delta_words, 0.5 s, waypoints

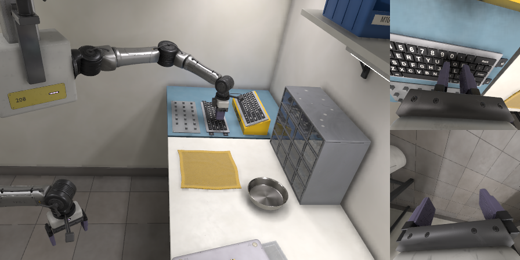R -342 896 671, 0 100 0, -79 0 -61, 94. L 199 798 1343, 0 100 0, 9 0 -100, 24. Camera 1591, 5 55 83, 100 -9 0

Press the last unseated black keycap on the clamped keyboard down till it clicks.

R right 2 away 1 tipaway 0 L up 50 away 18 tipaway 0
